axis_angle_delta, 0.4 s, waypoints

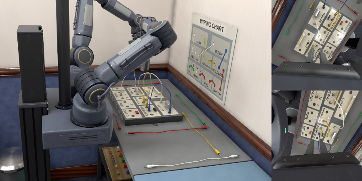R 378 126 263, 0 2 -100, 92 40 1, 19. L 416 323 242, 11 -23 -97, -90 -43 0, 19. Base. Camera -102 -1333 750, 27 89 -37, 96 -27 6

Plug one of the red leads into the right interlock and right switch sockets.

right position: 7.5 -7.6 -0.9; rotation: -0.56 -0.37 0.74 25.7
left position: -5.0 -7.9 1.0; rotation: 0.56 0.36 0.75 16.9
base: 0.0 0.0 0.0
